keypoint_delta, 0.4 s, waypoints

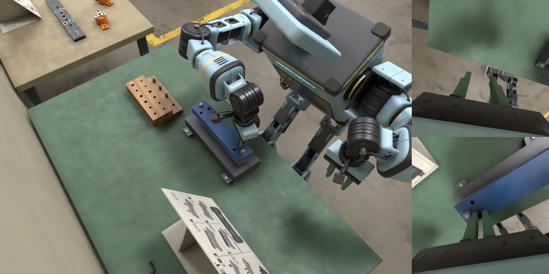R 90 896 595, 0 100 0, -29 0 96, 10. L 346 855 435, 0 100 -1, -65 1 76, 42. Base. Camera 1028, -2 82 57, 100 3 0

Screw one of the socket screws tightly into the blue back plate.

R501501500479500513522500487 L500500500
